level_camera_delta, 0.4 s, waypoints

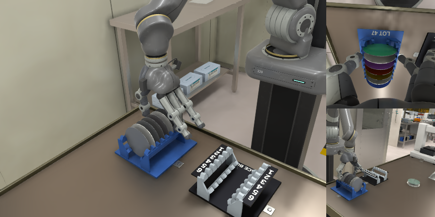R -34 501 731, 1 100 0, 75 0 -66, 101, tips 0 -64 176, 30 123 159, 0 61 178, -30 123 159. Camera 605, -3 54 84, 100 6 0

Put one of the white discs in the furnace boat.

R500508500500500500499t500501500i500503497m500499500r500503497
